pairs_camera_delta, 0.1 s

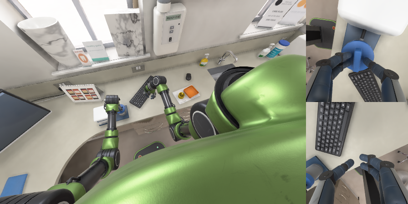R -27 -46 898, 0 46 89, 99 11 -5, 13, tips 0 -16 145, 12 14 146, -12 14 146. L -298 48 899, 3 50 87, -49 -75 45, 27, tips 0 22 146, 12 -21 147, -12 -21 147. Base. Head -27 62. Camera 949, 0 -46 -89

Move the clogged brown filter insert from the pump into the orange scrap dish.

R: position x=+0 y=+0 z=+0 thumb thumb_x=+0 thumb_y=+0 thumb_z=+0 index index_x=+0 index_y=+0 index_z=+0 middle middle_x=+0 middle_y=+0 middle_z=+0 | L: position x=+0 y=+0 z=+0 grip=-9 thumb thumb_x=+0 thumb_y=-5 thumb_z=+0 index index_x=+0 index_y=+5 index_z=+0 middle middle_x=+0 middle_y=+5 middle_z=+0 | base forward=+0 left=+0 turn_left=+0.0
